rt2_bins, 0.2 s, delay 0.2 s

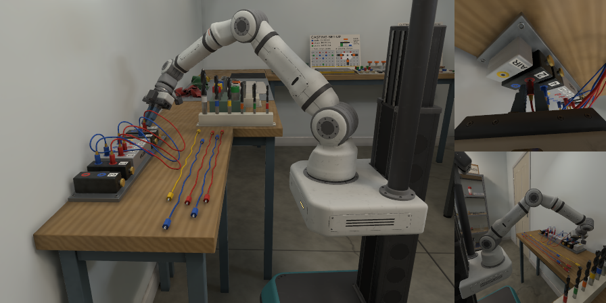R 663 -256 84, 42 50 -76, -77 64 0, 13. Base. Camera 397 1028 411, -2 -94 -33, -100 3 -2

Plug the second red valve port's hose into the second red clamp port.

0 129 128 122 125 131 128 255 128 128 128
